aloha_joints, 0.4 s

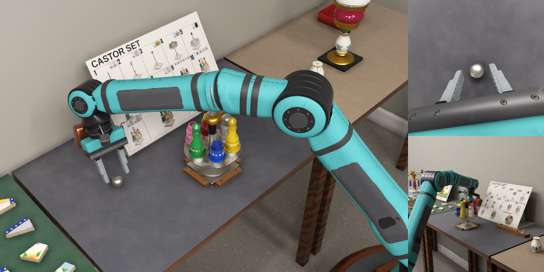R joints -47 35 70 13 93 35, 613 654 42, -37 -7 -93, -18 98 0, 51. Camera -358 830 1009, 68 -31 -66, -43 -90 -2
[-0.813, 0.607, 1.224, 0.220, 1.618, 0.612, 0.47]

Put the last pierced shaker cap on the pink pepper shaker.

[-0.813, 0.616, 1.251, 0.220, 1.583, 0.603, 0.47]
